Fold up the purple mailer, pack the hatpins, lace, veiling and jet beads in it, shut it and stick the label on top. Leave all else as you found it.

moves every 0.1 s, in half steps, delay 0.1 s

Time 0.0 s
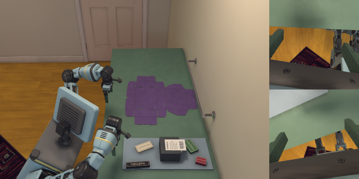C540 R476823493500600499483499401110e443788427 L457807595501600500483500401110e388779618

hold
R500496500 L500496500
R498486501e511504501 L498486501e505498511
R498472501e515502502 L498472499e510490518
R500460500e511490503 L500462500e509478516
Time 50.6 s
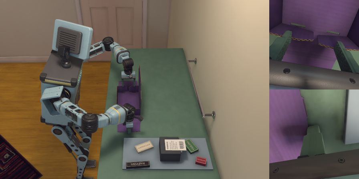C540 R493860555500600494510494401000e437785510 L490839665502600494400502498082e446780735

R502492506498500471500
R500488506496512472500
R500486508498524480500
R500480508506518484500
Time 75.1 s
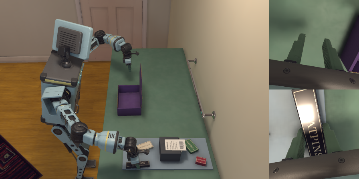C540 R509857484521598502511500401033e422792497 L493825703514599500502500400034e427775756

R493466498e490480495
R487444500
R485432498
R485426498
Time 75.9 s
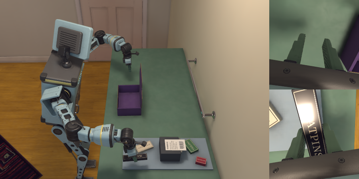C540 R504836484521598502511500401033e417785494 L493824703514599500502500400034e427775756

hold
hold
hold
R497500526500500500507
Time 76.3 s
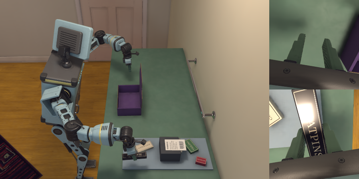C540 R504833484521598502511500401033e416784494 L493825703514599500502500400034e427776756

R493500554e490492495
R491498582
R488496600500502500500
R486498608
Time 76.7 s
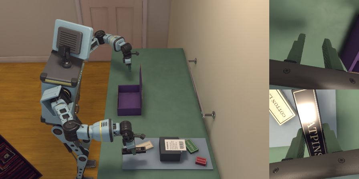C540 R502833497521598502511500401033e414783493 L493824703514599500502500400034e427776756

R487500610
R487500610e513488509
R487498610500502500500e519482513
R487498610e526486517
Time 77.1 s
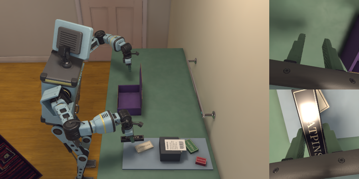C540 R500833520521598502510500400033e415782493 L493825703514599500502500400034e427776756

R487498610e532486522
R487500610502502501500e535484525
R487498610e538482530
R486500608e544482537
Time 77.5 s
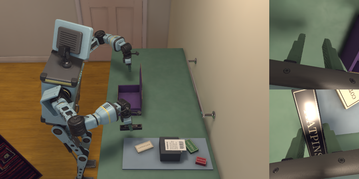C540 R497833544521598501508500400033e422778498 L493825703514599500502500400034e427775756

R486498608500500500500e546480543
R486500608500502500500e550482550
R487498610e549480554
R487502610e552482562
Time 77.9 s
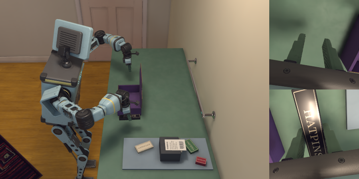C540 R494832567521598501507499400033e432774507 L493824703514599500502500400034e427775756

R489500612e552484568
R494498612502502499500e549482575
R496500612
R495500610500502500500
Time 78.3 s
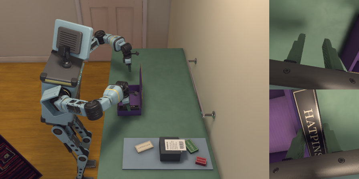C540 R492833591521598501506500400033e443770521 L493824703514599500502500400034e427775756

R495500610
R497500609
R497500609e528494596
R498500611502502499500e524496601
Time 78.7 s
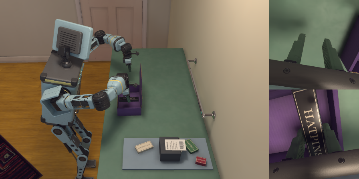C540 R492833615521598500505499400033e452769541 L493825703514599500502500400034e427775756

R498500611e518498603
R495502610e512504603 Le499494498
R496500607500502500500e504506605
R496504606e498512605
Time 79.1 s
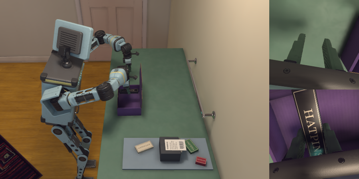C540 R491833638521598500504500400033e456769563 L493824703514599500502500400034e427775756

R496518599e496522597
R498530563e497522561
R501540523
R502526501
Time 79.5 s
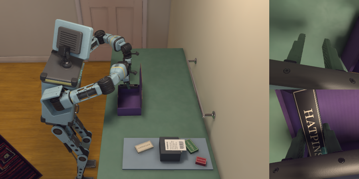C540 R491837656521598500503499400033e456773582 L493825703514599500503500400034e427775755

hold
hold
hold
R502532499
